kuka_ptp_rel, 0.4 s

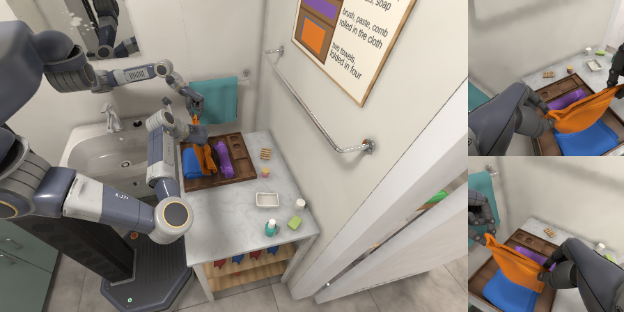R joints 7 58 -84 99 26 -76 92, 427 135 232, -7 39 -92, 100 7 -5, 0, tips 16 38 126, 16 55 126, 7 45 63, -10 43 56, -22 42 51. L joints 91 58 -87 105 75 -63 13, 442 291 230, -8 -39 -92, -100 6 6, 0, tips 15 -35 125, 18 -53 126, 7 -45 63, -10 -43 56, -22 -42 51. Torso joints 700. Base. Camera 429 -530 850, 15 66 -74, 97 -23 -1

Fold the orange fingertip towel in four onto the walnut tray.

R: PTP_REL {A1 0.24, A2 -3.26, A3 -2.37, A4 0.68, A5 -2.87, A6 0.07, A7 1.64}
L: PTP_REL {A1 5.33, A2 -2.86, A3 -4.38, A4 1.80, A5 -1.88, A6 0.53, A7 -2.27}
